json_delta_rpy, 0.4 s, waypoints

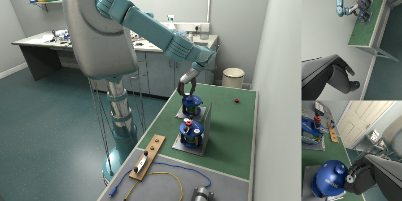R 338 -276 101, 0 0 -100, -99 11 0, 25, tips 14 26 124, 24 66 125, 6 67 125. L 459 298 210, 31 14 -94, -42 91 0, 11, tips 16 -28 124, 16 -65 125, 6 -43 74. Base. Camera -105 -1093 656, 24 81 -53, 94 -33 -9

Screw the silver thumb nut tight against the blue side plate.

{"right": {"position": {"x": 0.7, "y": 0.9, "z": 0.6}, "rotation": {"roll": -0.1, "pitch": 0.1, "yaw": 27.3}, "grip": 0.28, "thumb": {"thumb_x": 0.9, "thumb_y": -0.4, "thumb_z": -0.1}, "index": {"index_x": 0.0, "index_y": 2.0, "index_z": 0.0}, "middle": {"middle_x": 0.0, "middle_y": 0.3, "middle_z": 0.1}}, "left": {"position": {"x": 0.1, "y": -0.1, "z": 0.5}, "thumb": {"thumb_x": 0.0, "thumb_y": 0.5, "thumb_z": 0.0}, "index": {"index_x": -0.3, "index_y": 0.8, "index_z": 0.0}, "middle": {"middle_x": -0.1, "middle_y": 0.1, "middle_z": -0.6}}}
